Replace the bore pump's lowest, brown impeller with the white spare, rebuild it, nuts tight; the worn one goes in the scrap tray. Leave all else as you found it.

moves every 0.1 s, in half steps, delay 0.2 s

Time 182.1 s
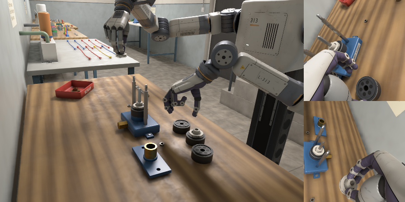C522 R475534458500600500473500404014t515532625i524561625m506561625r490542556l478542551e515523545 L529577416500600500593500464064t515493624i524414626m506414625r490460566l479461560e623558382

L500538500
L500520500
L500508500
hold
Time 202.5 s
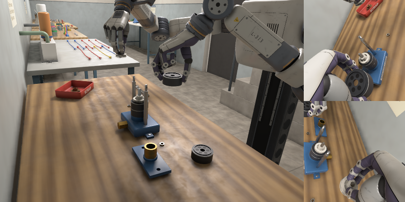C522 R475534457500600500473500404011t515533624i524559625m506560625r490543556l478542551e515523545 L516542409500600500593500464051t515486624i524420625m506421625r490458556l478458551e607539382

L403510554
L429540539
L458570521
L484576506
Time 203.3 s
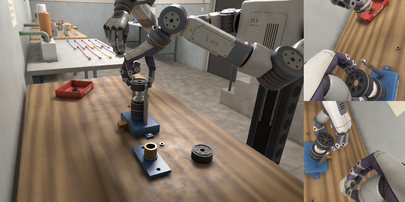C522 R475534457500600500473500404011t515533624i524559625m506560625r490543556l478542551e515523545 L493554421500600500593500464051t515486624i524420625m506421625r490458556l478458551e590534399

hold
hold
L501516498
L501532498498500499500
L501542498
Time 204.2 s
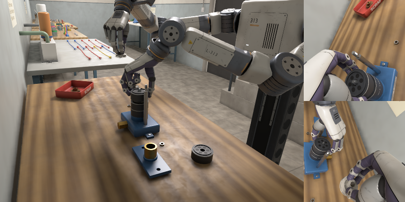C522 R475534458500600499473500404011t515533624i524559625m506560625r490543556l478542551e515523545 L494562421501600499593499464051t515486624i524420625m506421625r490458556l478458551e591539399

L500506500
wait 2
L500502500t500488499i500506500m500505499
L500500500t500499500i500500501m500501500
L500498500t500502500i500498500m500498500
L500492500t500504500i500496500m500496500
L500472500t500505500i500494499m500494500r500501502l500501501
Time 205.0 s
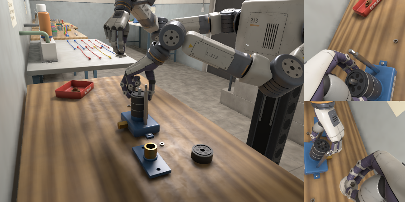C522 R475534458500600499473500404011t515533624i524559625m506560625r490543556l478542551e515523545 L494564421500600499593499464052t515487625i524420626m506420625r490458556l478458551e592540399

R502500496 L500448500i500496500r501503503l501502504e492468492
R510502482500498500500 L501422498m500498500r500501506l500501503
R518506462500496500500 L503406493t501500500r500501504l501502505
R531510437500494500500 L512412468500502500500r500500503l500500503
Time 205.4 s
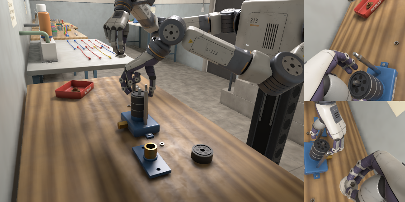C522 R475534457500600499473500404011t515533624i524559625m505560625r490543556l478542551e515523545 L494559421500600499593499464063t514492625i524414625m506414625r490459558l478459552e591537398

R542512418499490502500 L522430440501504498500r500500502l500500503
R547514407497490501500 L531456413501504498500r500500502l500500502
R548516403497490501500e504500436 L534472401502506501500r500500502
R549516406498490499500 L535482398502506501500r500500502
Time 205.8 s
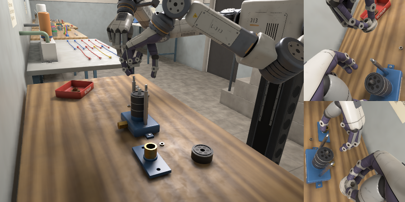C522 R481536447500600499477499403011t515533624i524559625m505560625r490543556l478542551e515524538 L496543415501600499593499463063t515492625i524414626m506414625r490460563l478460557e590528395

R548520410499490502500 L536484400502506501500r500500502l501500501
R537540429500492500500 L533486409
R525560452498494499500 L528488420500504500500l500501501
R511562479 L521490441500504500500
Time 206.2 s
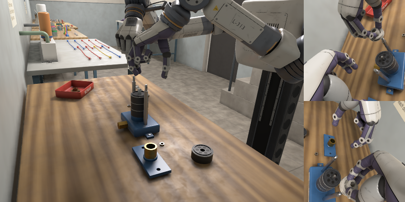C522 R490539428500600498484498401011t515533624i524559625m505560625r490543556l478542551e516524524 L503538396500600500591500459063t515492625i524414626m506414625r490460565l478460559e596526387

R503548493 L514494462
R500526500i498492497m500490495 L507496483
R500510500 Ll501500500
L501500498
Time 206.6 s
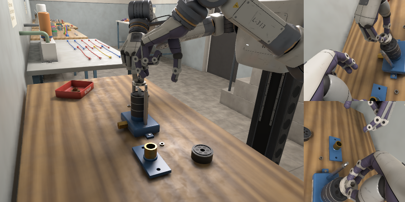C522 R494550422500600498486498401011t515533624i524559625m505560625r490543556l478542551e518529520 L507536383500600500590500457063t515492625i524414626m506414625r490460566l478461560e599523383

hold
hold
R500502500504506502500
R501504498506512502500
R503508497504510502500
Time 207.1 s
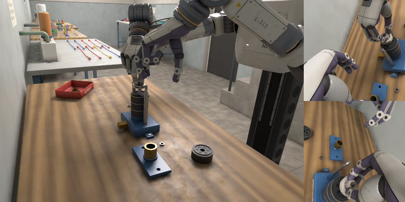C522 R494552422500600498486498401011t515533624i523558625m506560624r490543556l478542551e518530521 L507536382500600500590500457063t515492625i524414626m506414625r490460566l479461560e600523383

R503510499502508501500
R500516500
R499516502
R500512500
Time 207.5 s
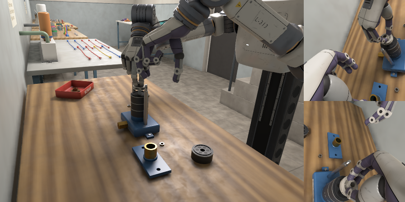C522 R494553421499600500480500402011t515533624i523558625m506560624r490543556l478542551e518530520 L508536382500600500590500457063t515492625i524414626m506414625r490460566l479461560e600523383

hold
Rt501515495i499493498m500492496
hold
hold
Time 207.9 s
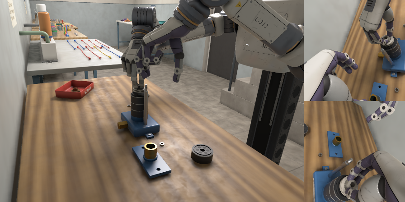C522 R494555421499600500479500402011t515533624i523558625m506559624r490543556l478542551e518531520 L508536382500600500590500457063t515492625i524414626m506414625r490460566l479461560e600523383

R497518501503500499500t501518494i499492497m500491496
R497532501
R497544501
R495546502503500499500
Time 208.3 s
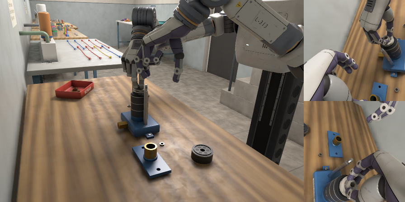C522 R494555421499600500479500402011t515533624i523558625m506559624r490543556l478542551e518531520 L508536382500600500590500457063t515492625i524414626m506414625r490460566l479461560e600523383

R495542502
Rt502519493m499492497
hold
hold
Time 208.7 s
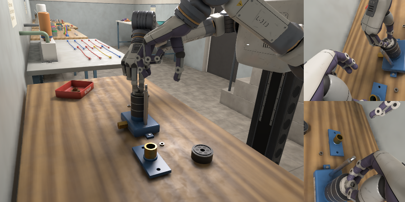C522 R494558421499600500479500402011t515533624i524558625m507560624r490543556l478542551e519533520 L508535383500600500590500457063t515492625i524414626m506414625r490460566l479461560e600523383

hold
R497526501t501510498i499496499m500496499 L506518496
R497514501t500500501i500499500m500499500 L518536493
R497506501t500498500i500502500m500502500 L540560489501498498500
R497494501t500496500i500504500m500504500 L556574487500496500500
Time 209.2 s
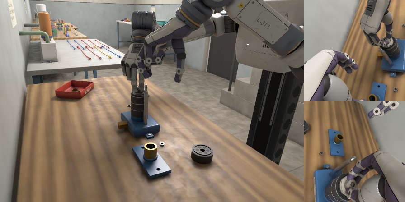C522 R494558421499600501479501402011t515533624i524558625m506560625r490543556l478542551e519533520 L509537383500600500590500457063t515492625i524414626m506414625r490460566l479461560e600524383

R497468501t500494500i500507500m500506500r500499502l500499501 L566584487500494500500e580572465
R497438503i500508500m500505500r500500504l501497503e491460496 L568586488
R494416515t500498500r500499504l500499504 L570584489501496498500
R486410533i500502500r500497504l500499503 L570584489501496498500
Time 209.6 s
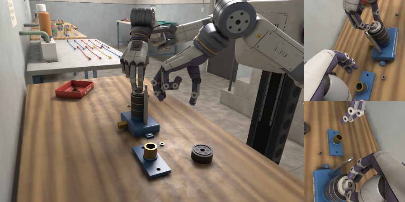C522 R493554421500600502479502402022t515528624i524564625m506566625r490542557l478541551e518531520 L520552380500600500592500460063t515492625i524414626m506414625r490460566l479461560e612537377

R469430561500502500500r500498504l501499505 L561576489500496500500
R456458588500504500500r500499505 L551564492500496500500
R447478603498506499500r500501503l501500504 L537546494
R446484605498506499500r500500502 L523530497
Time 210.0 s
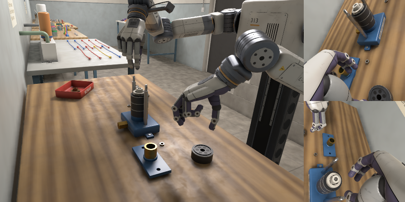C522 R489539430499600502478502402026t515527624i524567625m506567625r490540563l479539557e516523523 L533567378500600500593500462063t515492625i524414626m506414625r490460566l479461560e628548373

R450484596498506499500 L509514499
R456488586500504500500
R468490565500504500500
R479494543 L500500500
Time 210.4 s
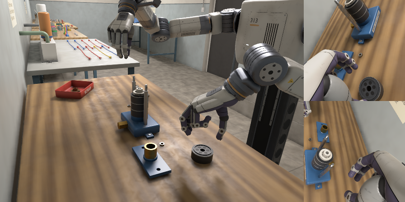C522 R479535450500600500474500403026t515527624i524567625m506567625r490540566l479539560e514523538 L537573377500600500593500463063t515492625i524414626m506414625r490460566l479461560e635552373

R489496521
hold
hold
hold
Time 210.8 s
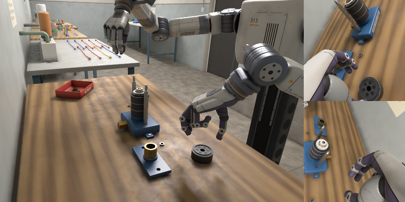C522 R475534457499600500473500404026t515527624i524567625m506567625r490540566l479539560e515523545 L537573377500600500593500463063t515492625i524414626m506414625r490460566l479461560e635552373

R500500500 L503518499
L503538499502498501500
L503558499
L502562501
L502554501
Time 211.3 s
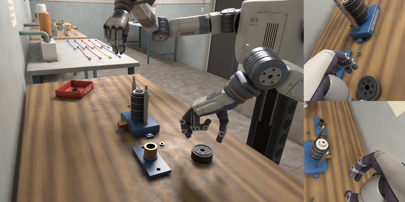C522 R475534457500600500473500404026t515527624i524567625m506567625r490540566l479539560e515523545 L538576377500600500593500463063t515492625i524414626m506414625r490460566l479461560e636553373

L502540501
L500520500
hold
hold
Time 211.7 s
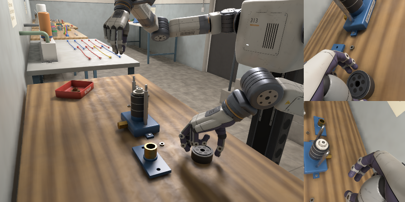C522 R475534457500600500473500404026t515527624i524567625m506567625r490540566l479539560e515523545 L538586377500600501593500464063t515492625i524414626m506414625r490460566l479461560e638557375

L500500500t500495500i500505500m500505500
Lt500490500i500510500
Lt500496500i500504500m500505500
Lt500501500m500505500
